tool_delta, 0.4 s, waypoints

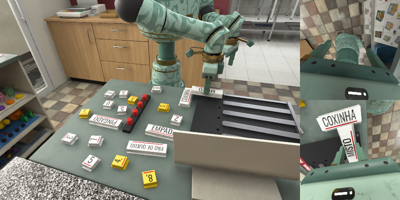R 205 399 613, -1 100 0, 32 0 95, 33. L 352 418 832, 0 100 0, -71 0 -71, 110. Base. Camera 1312, -3 58 81, 100 6 0

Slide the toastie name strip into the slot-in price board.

R497499516501502500467 L500500500 B500500500
